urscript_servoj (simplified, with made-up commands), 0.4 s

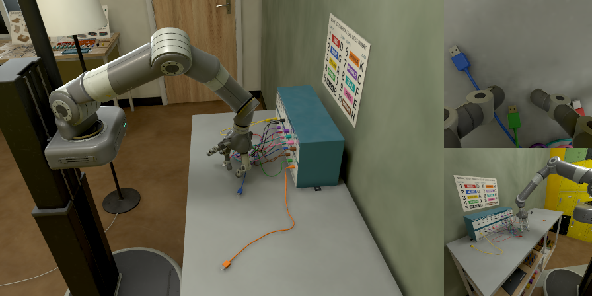R joints 22 59 42 101 148 -60 114, 554 88 54, -17 -3 -98, -59 80 8, 30, tips 0 -28 176, 30 125 157, 0 25 178, -30 117 164. Torso joints 890. Base. Camera 510 -1015 893, 0 83 -55, 100 -4 -5
servoj([0.3755, 1.0364, 0.7250, 1.7569, 2.5902, -1.0463, 1.9827])
rq_move(205)
set_thumb([0.000, -0.028, 0.176])
set_index([0.030, 0.125, 0.157])
set_middle([0.000, 0.025, 0.178])
set_ring([-0.030, 0.117, 0.164])
set_torso([0.890])
set_base([0.000, 0.000, 0.0000])

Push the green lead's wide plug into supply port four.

servoj([0.3626, 1.0570, 0.7140, 1.7380, 2.5784, -1.0376, 1.9803])
set_thumb([0.000, -0.029, 0.176])
set_ring([-0.030, 0.121, 0.160])
set_base([0.000, 0.000, 0.0001])
